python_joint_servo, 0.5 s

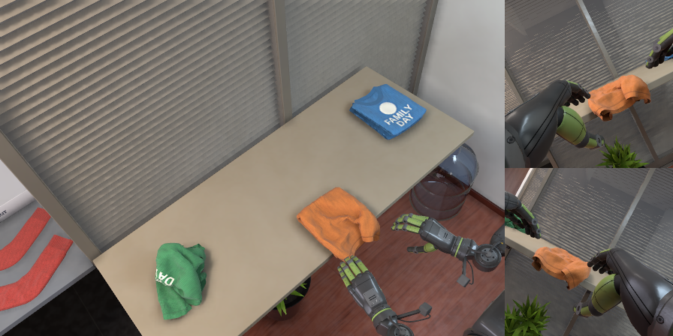R joints 39 52 -100 128 -61 -69 114, 389 -94 30, 69 33 -64, 65 10 75, 76, tips 15 1 124, 21 93 125, 4 92 125, -13 93 121, -28 94 108. L joints 36 49 -94 127 -55 -69 111, 402 83 29, 68 -31 -67, -69 5 -72, 78, tips 15 -1 124, 21 -93 125, 4 -93 125, -13 -94 122, -27 -94 107. Torso joints 479. Base. Camera 74 561 1290, 52 -31 -79, -63 -76 -12
right.servo_j([0.675, 0.913, -1.751, 2.234, -1.064, -1.204, 1.992])
right.gripper.move(0.076)
right.move_thumb(0.015, 0.001, 0.124)
right.move_index(0.021, 0.093, 0.125)
right.move_middle(0.004, 0.092, 0.125)
right.move_ring(-0.013, 0.093, 0.121)
right.move_little(-0.028, 0.094, 0.108)
left.servo_j([0.631, 0.856, -1.648, 2.225, -0.958, -1.205, 1.930])
left.gripper.move(0.078)
left.move_thumb(0.015, -0.001, 0.124)
left.move_index(0.021, -0.093, 0.125)
left.move_middle(0.004, -0.093, 0.125)
left.move_ring(-0.013, -0.094, 0.122)
left.move_little(-0.027, -0.094, 0.107)
torso.move(0.479)
base.move(0.000, 0.000, 0.000)

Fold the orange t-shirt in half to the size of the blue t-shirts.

right.servo_j([0.599, 0.844, -1.747, 2.132, -1.229, -1.287, 2.112])
right.gripper.move(0.077)
right.move_thumb(0.015, 0.000, 0.124)
right.move_index(0.021, 0.092, 0.125)
right.move_middle(0.004, 0.093, 0.125)
left.servo_j([0.576, 0.810, -1.693, 2.115, -1.218, -1.261, 2.067])
left.move_index(0.021, -0.094, 0.125)
left.move_middle(0.004, -0.094, 0.125)
left.move_little(-0.028, -0.094, 0.107)
